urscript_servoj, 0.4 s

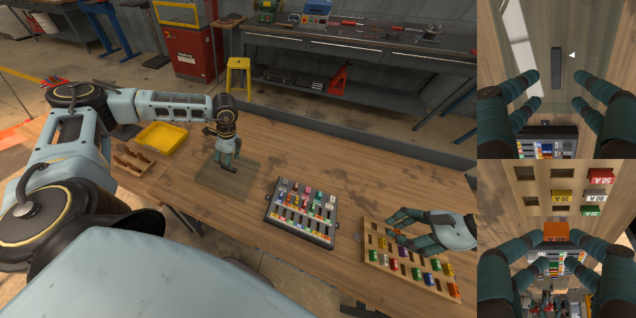R joints 92 79 -104 104 -67 69 14, 426 -299 115, -3 45 -89, -100 -6 0, 26, tips 18 -21 130, 19 21 131, -19 17 129, -19 -17 129. L joints 91 63 -100 116 -94 81 57, 424 240 113, 0 0 -100, 100 6 0, 38, tips 19 27 131, 19 -27 131, -19 -27 131, -19 27 131. Torso joints 777. Base. Camera 120 35 590, 54 29 -79, 47 -88 0
servoj([1.5993, 1.3758, -1.8219, 1.8187, -1.1631, 1.2062, 0.2485]) # right
rq_move(196) # right
set_thumb([0.018, -0.021, 0.130]) # right
set_index([0.019, 0.021, 0.131]) # right
set_middle([-0.019, 0.017, 0.129]) # right
set_ring([-0.019, -0.017, 0.129]) # right
servoj([1.5854, 1.0930, -1.7513, 2.0272, -1.6420, 1.4137, 1.0016]) # left
rq_move(168) # left
set_thumb([0.019, 0.027, 0.131]) # left
set_index([0.019, -0.027, 0.131]) # left
set_middle([-0.019, -0.027, 0.131]) # left
set_ring([-0.019, 0.027, 0.131]) # left
set_torso([0.777])
set_base([0.000, 0.000, 0.0000])

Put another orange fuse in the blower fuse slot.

servoj([1.5698, 1.1646, -1.7995, 1.9661, -1.2705, 1.0601, 0.6050]) # right
rq_move(235) # right
set_thumb([0.018, -0.008, 0.126]) # right
set_index([0.019, 0.001, 0.123]) # right
set_middle([-0.019, 0.002, 0.124]) # right
set_ring([-0.019, -0.002, 0.124]) # right
servoj([1.5854, 1.0946, -1.7505, 2.0289, -1.6428, 1.4134, 1.0017]) # left
rq_move(169) # left
set_thumb([0.019, 0.027, 0.130]) # left
set_base([0.000, 0.000, 0.0002])
